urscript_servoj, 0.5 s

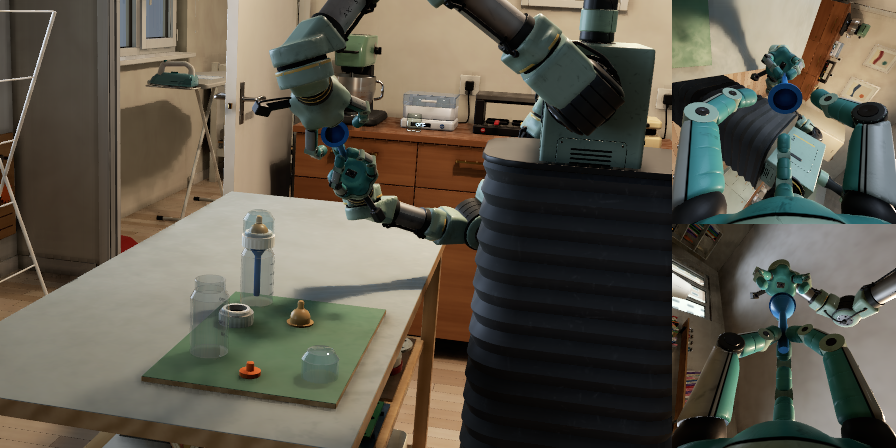R joints 25 -3 -35 87 -65 57 51, 445 177 306, 1 84 54, -35 -50 79, 6, tips 0 -12 146, 9 5 146, -9 5 146. L joints 131 12 137 92 -72 -132 115, 444 297 370, 0 -88 -48, 72 -33 61, 68, tips 0 41 147, 36 -21 147, -36 -21 147. Torso joints 417. Camera 116 1749 565, 20 -95 -23, -97 -22 5
servoj([0.4360, -0.0441, -0.6095, 1.5137, -1.1331, 0.9878, 0.8962]) # right
rq_move(244) # right
set_thumb([0.000, -0.012, 0.146]) # right
set_index([0.009, 0.005, 0.146]) # right
set_middle([-0.009, 0.005, 0.146]) # right
servoj([2.2815, 0.2081, 2.3905, 1.6135, -1.2638, -2.3089, 2.0082]) # left
rq_move(134) # left
set_thumb([0.000, 0.041, 0.147]) # left
set_index([0.036, -0.021, 0.147]) # left
set_middle([-0.036, -0.021, 0.147]) # left
set_torso([0.417])

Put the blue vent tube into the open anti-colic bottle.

rq_move(255) # right
set_thumb([0.000, 0.002, 0.139]) # right
set_index([-0.008, -0.006, 0.135]) # right
set_middle([0.008, -0.006, 0.134]) # right
servoj([2.2520, 0.1242, 2.3875, 1.7013, -1.2348, -2.2585, 1.9184]) # left
rq_move(164) # left
set_thumb([0.000, 0.031, 0.147]) # left
set_index([0.029, -0.017, 0.147]) # left
set_middle([-0.030, -0.017, 0.147]) # left
